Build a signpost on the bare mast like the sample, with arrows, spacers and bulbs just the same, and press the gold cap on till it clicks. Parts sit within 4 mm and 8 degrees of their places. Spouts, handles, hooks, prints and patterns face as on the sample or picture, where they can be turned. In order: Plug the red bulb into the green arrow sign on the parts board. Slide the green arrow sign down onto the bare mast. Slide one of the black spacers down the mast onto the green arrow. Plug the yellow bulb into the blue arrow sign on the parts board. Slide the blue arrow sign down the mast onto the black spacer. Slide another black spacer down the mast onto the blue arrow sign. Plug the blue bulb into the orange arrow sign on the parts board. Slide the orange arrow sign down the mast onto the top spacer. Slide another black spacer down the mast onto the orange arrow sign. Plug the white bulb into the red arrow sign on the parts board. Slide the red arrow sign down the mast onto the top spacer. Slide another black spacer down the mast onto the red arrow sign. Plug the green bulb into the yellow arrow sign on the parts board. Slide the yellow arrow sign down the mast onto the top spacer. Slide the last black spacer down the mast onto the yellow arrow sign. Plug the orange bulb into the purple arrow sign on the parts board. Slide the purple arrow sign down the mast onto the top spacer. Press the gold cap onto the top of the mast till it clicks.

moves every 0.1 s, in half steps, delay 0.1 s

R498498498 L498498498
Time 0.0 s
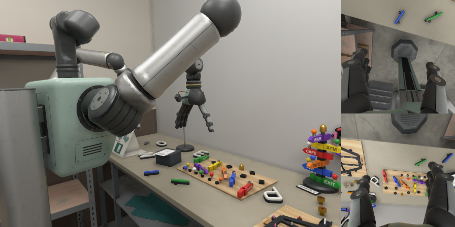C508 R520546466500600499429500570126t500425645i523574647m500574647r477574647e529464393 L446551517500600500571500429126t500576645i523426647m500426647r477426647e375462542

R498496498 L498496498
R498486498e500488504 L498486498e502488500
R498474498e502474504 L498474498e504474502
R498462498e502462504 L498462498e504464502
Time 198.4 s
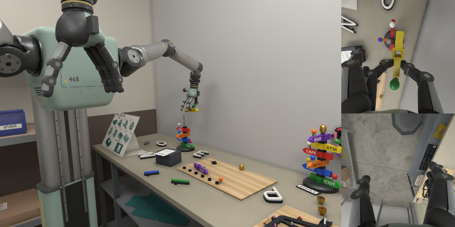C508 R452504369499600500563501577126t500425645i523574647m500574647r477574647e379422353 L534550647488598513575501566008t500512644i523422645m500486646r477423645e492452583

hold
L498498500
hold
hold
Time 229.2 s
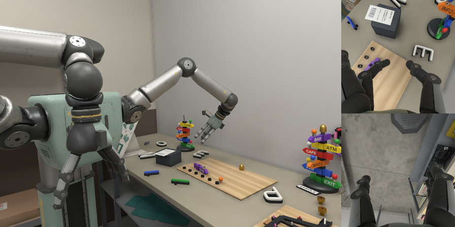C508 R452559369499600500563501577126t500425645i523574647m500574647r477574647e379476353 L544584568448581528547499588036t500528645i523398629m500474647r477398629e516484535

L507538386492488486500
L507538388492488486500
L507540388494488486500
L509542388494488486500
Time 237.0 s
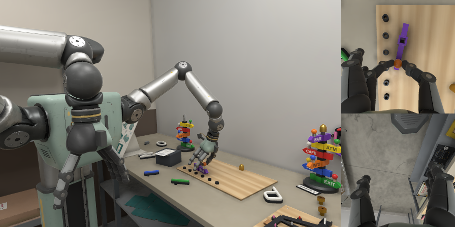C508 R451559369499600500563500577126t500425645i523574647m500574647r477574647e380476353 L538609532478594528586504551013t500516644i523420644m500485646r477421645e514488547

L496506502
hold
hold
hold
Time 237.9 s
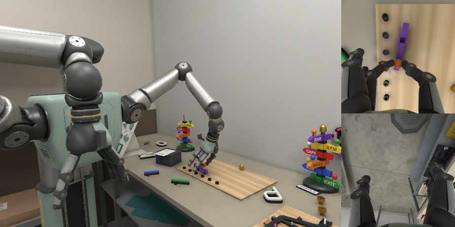C508 R451559369499600500563500577126t500425645i523574647m500574647r477574647e380476353 L538610532478594528586505551013t500516644i523420644m500485646r477421645e514488547

Lt500501500i500499500m500500501
Li500499500m500499500
Lt500501500
Lm500500499
Lt500502499m500498499
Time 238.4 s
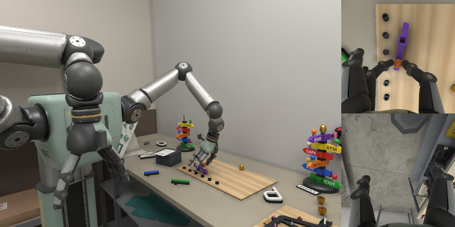C508 R452559369499600500563500577126t500425645i523574647m500574647r477574647e380476353 L538610532478594528586505551018t500518644i523419644m500483646r477421645e514488547

L498498500t500507500i500493496m500493500r500492496
L496486500500502498500t500511500i500488493m500490500r500486492
L496476504498502496500t500509501i500484489m500493501r500486492
L492476512494502494500t500505500i500486490m500497500r500489493
L489484522488504492500i500490492r500493494
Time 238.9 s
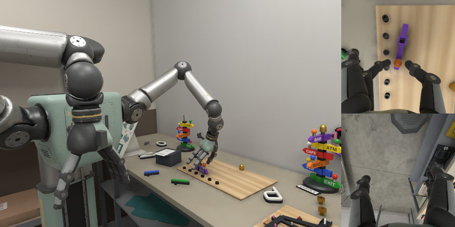C508 R452559369499600500563501577126t500425645i523574647m500574647r477574647e379476353 L538608532479594528586504550032t500525644i523411640m500475646r477411640e512487549

L483496532480508487500i500494495r500495496
L479508541476510485500i500497497r500493494
L477514545474512485500i500498498
L477514545474510487500
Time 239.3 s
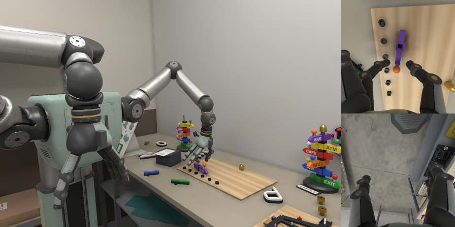C508 R452559369499600500563500577126t500425645i523574647m500574647r477574647e379476353 L535607538489598515589503545036t500528644i523399630m500474646r477400632e500485564

L481510533482506489500i500499499r500498498
L487506518490504492500
L492502510494504496500
L496502506r500497497
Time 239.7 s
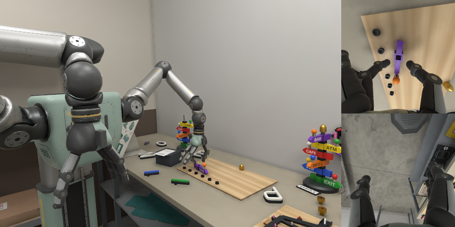C508 R451559369499600500563500577126t500425645i523574647m500574647r477574647e380477353 L532609545498600501592501540036t500528644i523398629m500474646r477399631e487483572

L496500504500500498500
hold
hold
L496498500500500498500
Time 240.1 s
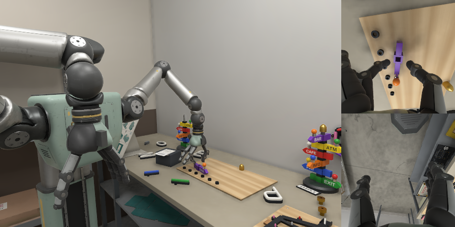C508 R452559369499600500563501577126t500425645i523574647m500574647r477574647e380476353 L532610546500600499592501539036t500528644i523398629m500474646r477399631e486483573

hold
hold
hold
L498506500502500500500
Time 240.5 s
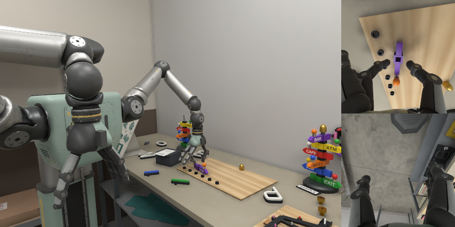C508 R452559369499600500563500577126t500425645i523574647m500574647r477574647e380476353 L532610546500600499592500539036t500528644i523398629m500474646r477399631e485483573

L498516498
L498520498
L498522498
L498520500
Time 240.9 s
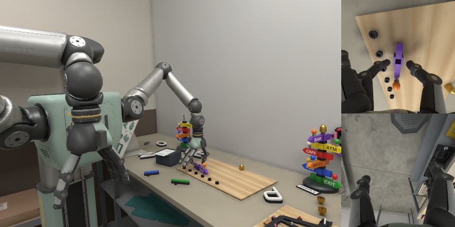C508 R452559369499600500563500577126t500425645i523574647m500574647r477574647e380476353 L532614545500600500592500539036t500528644i523398629m500474646r477399631e488485573

L498516500500502500500
hold
hold
hold
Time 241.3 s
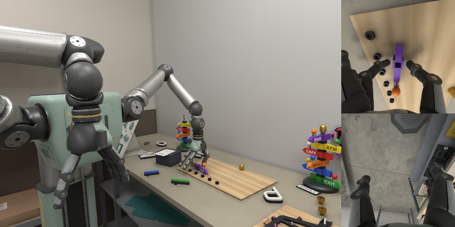C508 R452559369499600500563501577126t500425645i523574647m500574647r477574647e380476353 L532617545500600500593500538036t500528644i523398629m500474646r477399631e490488574

Lt500498500m500503500r500498498
Lt500496500m500504500
Lm500504500
Lt500496500m500504500
Lt500496500m500504500
Lm500504500
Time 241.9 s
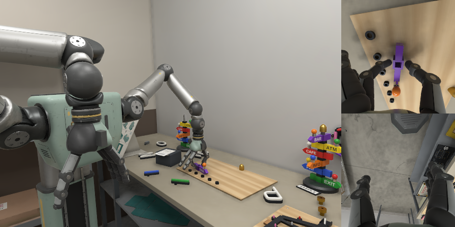C508 R452559369499600500563501577126t500425645i523574647m500574647r477574647e380476353 L532617545500600500593500538028t500524644i523398629m500478646r477400632e490488574

Lt500497500m500504500
Lt500496500m500504500
Lt500501500m500500501
Lt500489496i500503502m500518492r500499499
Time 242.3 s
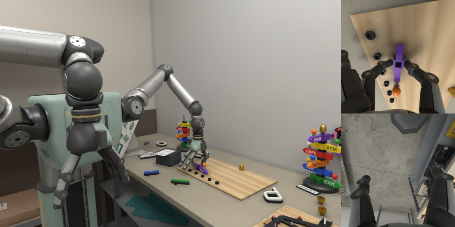C508 R452559369499600500563501577126t500425645i523574647m500574647r477574647e380476353 L532617545500600500593500538022t500521644i523398629m500482647r477400632e490488574

Lt500477489i500505504m500536479r500502501
Lt500468483i500506505m500545468r500505504
L498490500i500506505m500543470r500506504
L496476500t500469483i500506505m500544470r500504503
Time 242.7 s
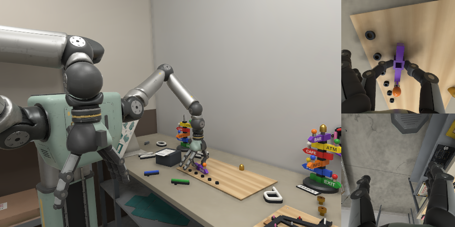C508 R452559369499600500563501577126t500425645i523574647m500574647r477574647e380476353 L532617545500600500593500538017t500520644i523402632m500485645r477405635e490488574

L496458502i500507505r500503502
L496442506i500507504
L497438518500502500500t500470484i500507504
L497442536500504500500i500507504
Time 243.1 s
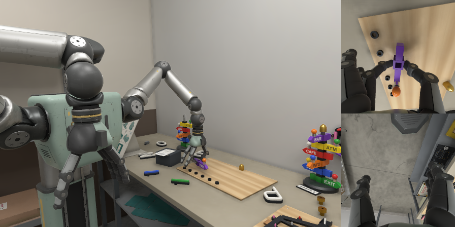C508 R452559369499600500563501577126t500425645i523574647m500574647r477574647e380476353 L532609546500600500593500538017t500519643i523410638m500484645r477412641e485482573

L496442560500510500500i500506504r500498499
L494436578500514500500i500506503e436478510
L491428592500518500500i500507503e423502534
L485426598500522500500e421522544
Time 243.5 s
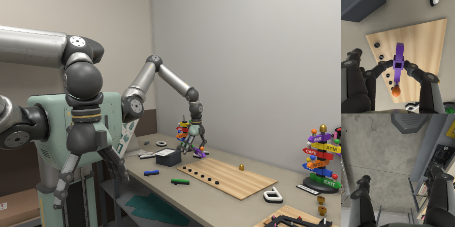C508 R452559369499600500563500577126t500425645i523574647m500574647r477574647e380477353 L532598556500600501595500533017t500519643i523416642m500484645r477413641e473475573

L481428601500526500500e431528542
L479430599500528500500e445528534
L477432599500532502500e458512515
L477434599500536502500e472500501
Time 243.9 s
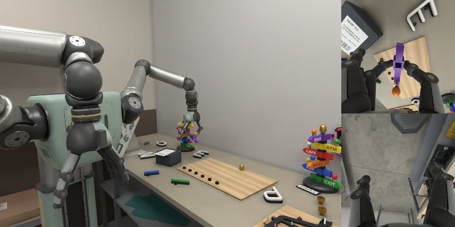C508 R451559369499600500563500577126t500425645i523574647m500574647r477574647e380476353 L529580580501600500599499513017t500519643i523422644m500484645r477411640e457480582

L477436601502540500500e486482486
L477438603502544500500
L479440607502548500500
L483444609500552500500
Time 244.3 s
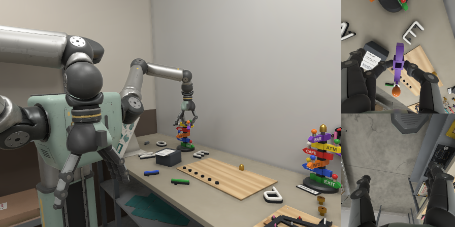C508 R452559369499600500563500577126t500425645i523574647m500574647r477574647e380477353 L524566602500600500599500484017t500519643i523422644m500484645r477411640e453477579

L487448608500554500500
L491452610502556498500
L495458602502554498500
L498468586502546498500
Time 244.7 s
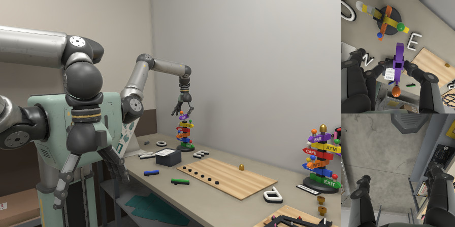C508 R452559369499600500563500577126t500425645i523574647m500574647r477574647e380477353 L522555627500600499584499446017t500519643i523422644m500484645r477411640e464472573

L500476564502534500500
L497484540502522500500
L497490520502512500500
L496494510502506500500
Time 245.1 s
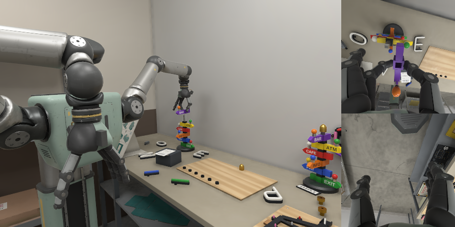C508 R452559369499600500563501577126t500425645i523574647m500574647r477574647e380477353 L522550641500600499567500426017t500519643i523422644m500484645r477411640e476476572

L498496506
L498498504500502498500
hold
hold
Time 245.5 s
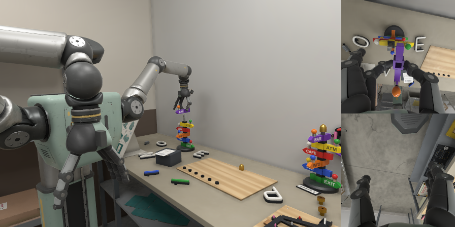C508 R452559369499600500563500577126t500425645i523574647m500574647r477574647e380477353 L522550643500600500564500423017t500519643i523422644m500484645r477411640e477477572

hold
hold
hold
hold
L496500512
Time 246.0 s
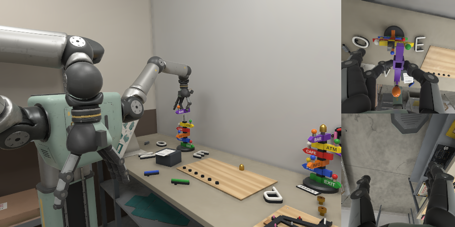C508 R452559369499600500563501577126t500425645i523574647m500574647r477574647e380477353 L522550643500600500564500423017t500519643i523422644m500484645r477411640e477477572

L495504526500500502500
L495508536498500504500
L497510536
L497516524
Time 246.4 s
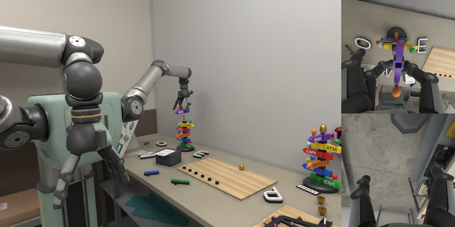C508 R452559369499600500563500577126t500425645i523574647m500574647r477574647e380477353 L522551649499600499564500423017t500519643i523422644m500484645r477411640e481481574

L496520510
L494520502
L494518498
L496510498
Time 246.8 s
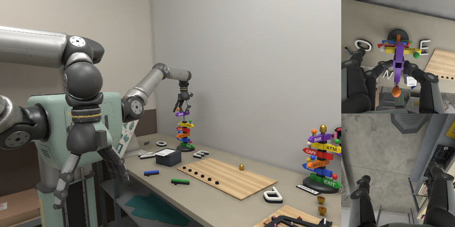C508 R451559369499600500563500577126t500425645i523574647m500574647r477574647e379477353 L521556651499600499564500423017t500519643i523422644m500484645r477411640e483486577

hold
hold
hold
L498510500t500472486i500501501m500542472
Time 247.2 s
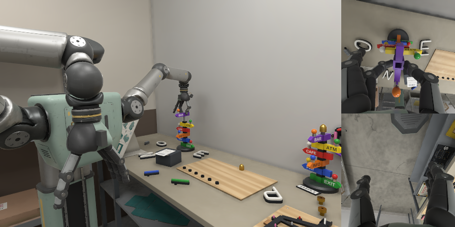C508 R452559369499600500563501577126t500425645i523574647m500574647r477574647e380477353 L521557651499600499564500423017t500519643i523422644m500484645r477411640e482486577

L498524500t500477490m500535480
L498534500t500483494m500528487
L498536500t500486495m500523489
L498530498t500488496m500520491
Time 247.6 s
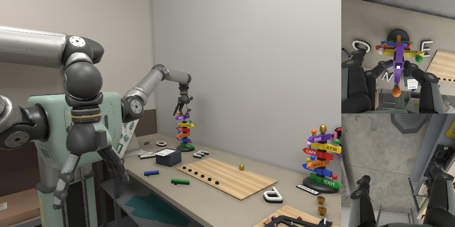C508 R451559369499600500563500577126t500425645i523574647m500574647r477574647e380477353 L521563651499600499564500423018t500519644i523423645m500484646r477411640e482487578

L498520498t500489497m500518493
Lt500490497m500516494
Lt500491497m500514494
Lt500492498m500514495
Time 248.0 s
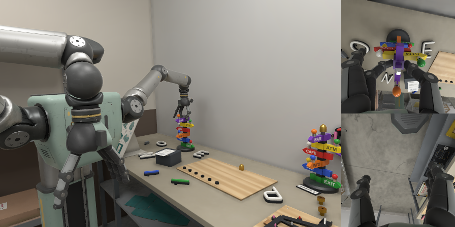C508 R451559369499600500563500577126t500425645i523574647m500574647r477574647e380477353 L522566651499600499564500423019t500520644i523423645m500484646r477411640e481488579

Lm500513495
Lt500494498m500510496
Lt500498499m500504499
L498502500t500501500m500500501
Lm500499500
Lt500501500
L496498500t500501500m500500499
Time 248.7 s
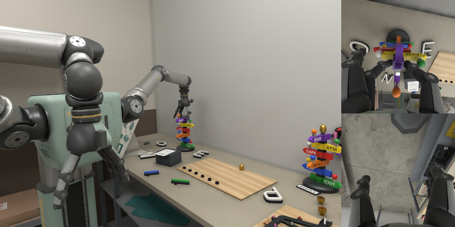C508 R452559369499600500563500577126t500425645i523574647m500574647r477574647e380477353 L522567651499600499564500423022t500521644i523423645m500481647r477411640e481488579

Lt500504500m500498500
Lt500507500i500492496m500492500r500495497
Li500484491r500493495
Li500481489r500495496
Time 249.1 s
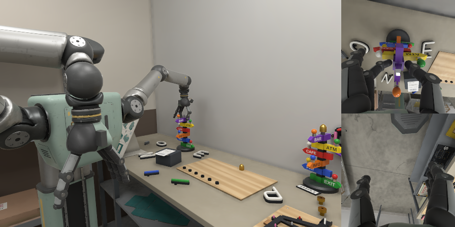C508 R452559369499600500563501577126t500425645i523574647m500574647r477574647e380477353 L522567651499600499564500423028t500524644i523422645m500479646r477411640e481488579

Li500484490r500491492
Li500489492r500491493
L498496500i500494495
L498482500
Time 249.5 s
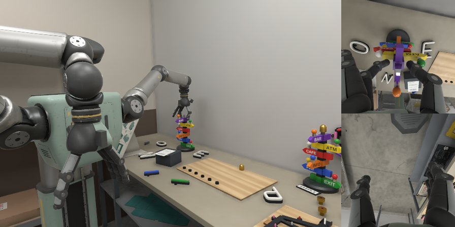C508 R452559369499600500563501577126t500425645i523574647m500574647r477574647e380477353 L522567651499600499564500423037t500528644i523400632m500473646r477400632e481488579

L498464500i500498498
L498444500r500499499
L502434500
L508440494i500498498
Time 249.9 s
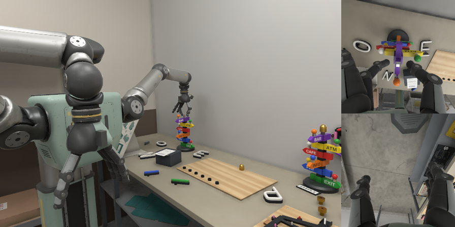C508 R452559369499600500563501577126t500425645i523574647m500574647r477574647e380477353 L522558651499600499564500423038t500528644i523399631m500473646r477398630e482486578

L518452485i500497497
L533464469500502500500
L547474453500504500500
L558482430500506500500e521478467
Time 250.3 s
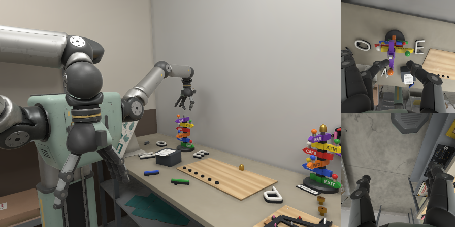C508 R452559369499600500563501577126t500425645i523574647m500574647r477574647e380477353 L528549647498600499563501423038t500528644i523400631m500473646r477397629e486483573

L566488414500508500500
L567498404500510500500
L561506400500512498500
L557514398498514498500
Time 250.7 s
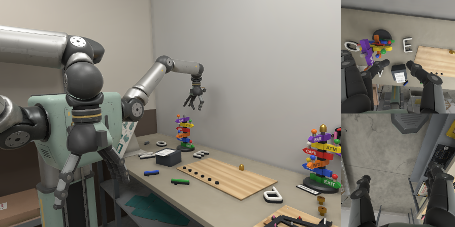C508 R452559369499600500563501577126t500425645i523574647m500574647r477574647e380477353 L543548628498600500558501419038t500528644i523400631m500473646r477397629e489477565

L553520398498514500500
L551528399500514500500
L549534399500516498500
L547538399498518498500e508502498
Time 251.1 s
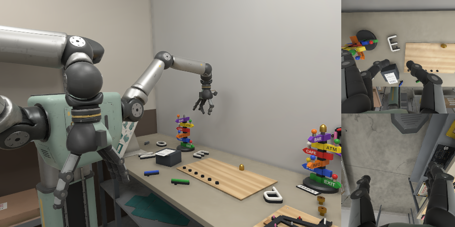C508 R452559369499600500563501577126t500425645i523574647m500574647r477574647e380477353 L555553605498600500549501413038t500528644i523400631m500473646r477397629e489472560

L545544399498518498500
L545550401500520498500
L543552403500522500500
L539556407500522500500
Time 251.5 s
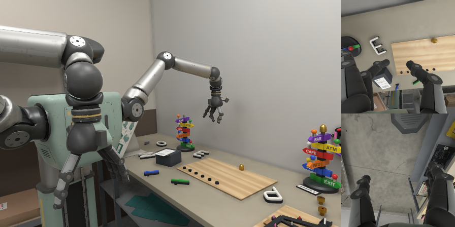C508 R452559369499600500563501577126t500425645i523574647m500574647r477574647e380476353 L566564583498600500535501407038t500528644i523400631m500473646r477397629e491473558

L541562407500524498500
L540566411498526498500
L538570415498526498500
L538578417500528498500
